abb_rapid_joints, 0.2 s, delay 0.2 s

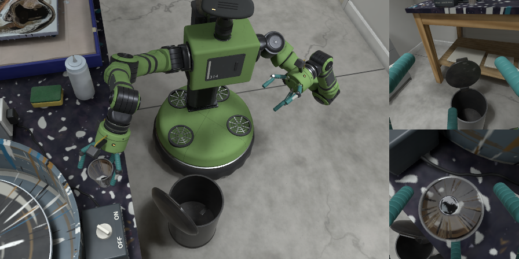R joints 137 43 -114 49 -98 95 2, 566 -513 921, 38 -43 -82, -20 -90 38, 102. L joints 58 40 -10 131 -89 71 34, 415 68 900, 43 -88 -18, -81 -47 36, 102. Torso joints 339. Camera 1041 -416 1825, -51 18 -84, 24 97 6
T_ROB_R: MoveAbsJ [137.4,43.4,-114.1,49.1,-98.1,95.1,1.8], vmax, fine, tool0;
T_ROB_R: g_MoveTo 102.0;
T_ROB_L: MoveAbsJ [58.4,40.3,-9.7,131.4,-89.4,71.4,33.8], vmax, fine, tool0;
T_ROB_L: g_MoveTo 102.0;
Set_torso [338.7];

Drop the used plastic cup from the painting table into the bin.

T_ROB_R: MoveAbsJ [137.2,43.4,-114.1,49.1,-98.0,95.0,2.0], vmax, fine, tool0;
T_ROB_R: g_MoveTo 87.7;
